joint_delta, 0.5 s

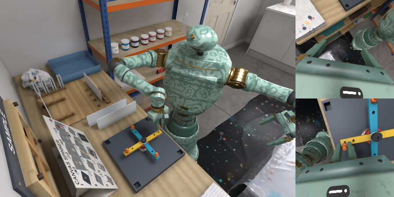R joints 110 35 -103 117 114 -82 44, 441 -84 141, 10 18 -98, 88 -47 0, 19. L joints -24 80 60 110 163 -122 -10, 361 411 274, 15 -54 -83, -96 -27 1, 110. Torso joints 288. Base. Camera 1047 73 934, -68 -26 -68, -40 91 4

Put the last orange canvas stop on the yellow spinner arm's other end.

R485499494501477509503496 B500500500
